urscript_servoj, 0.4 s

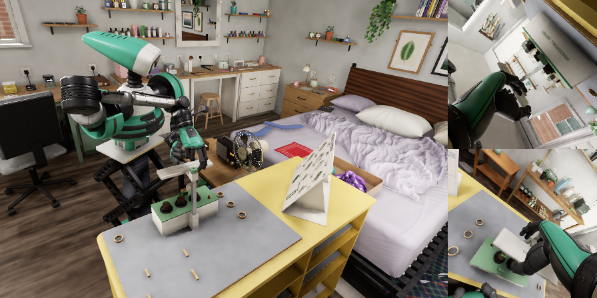R joints 139 38 -119 125 81 -83 109, 441 -117 1067, 0 0 -100, 89 -45 0, 67, tips 15 6 124, 24 87 125, 6 88 125, -10 40 66, -22 40 59. L joints -6 29 -50 141 -35 -28 -49, 362 -37 996, 100 -4 0, 4 100 0, 30, tips 15 -24 124, 23 -70 125, 6 -70 126, -10 -40 66, -21 -39 60. Torso joints 269. Base. Camera 901 -813 1583, -39 78 -48, 88 47 6
servoj([2.4226, 0.6635, -2.0767, 2.1835, 1.4201, -1.4428, 1.9068]) # right
rq_move(78) # right
set_thumb([0.015, 0.006, 0.124]) # right
set_index([0.024, 0.087, 0.125]) # right
set_middle([0.006, 0.088, 0.125]) # right
set_ring([-0.010, 0.040, 0.066]) # right
set_little([-0.022, 0.040, 0.059]) # right
servoj([-0.1083, 0.5082, -0.8711, 2.4641, -0.6118, -0.4938, -0.8597]) # left
rq_move(174) # left
set_thumb([0.015, -0.024, 0.124]) # left
set_index([0.023, -0.070, 0.125]) # left
set_middle([0.006, -0.070, 0.126]) # left
set_ring([-0.010, -0.040, 0.066]) # left
set_little([-0.021, -0.039, 0.060]) # left
set_torso([0.269])
set_base([0.000, 0.000, 0.0000])

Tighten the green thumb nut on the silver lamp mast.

servoj([2.5011, 0.6370, -2.0256, 2.0671, 1.5682, -1.5893, 1.9251]) # right
rq_move(144) # right
set_thumb([0.015, 0.017, 0.124]) # right
set_index([0.024, 0.078, 0.125]) # right
set_middle([0.006, 0.078, 0.125]) # right
set_little([-0.021, 0.039, 0.059]) # right
servoj([-0.1054, 0.5070, -0.8723, 2.4631, -0.6100, -0.4959, -0.8608]) # left
set_ring([-0.010, -0.040, 0.065]) # left
set_little([-0.021, -0.039, 0.059]) # left
set_base([0.000, 0.000, 0.0001])
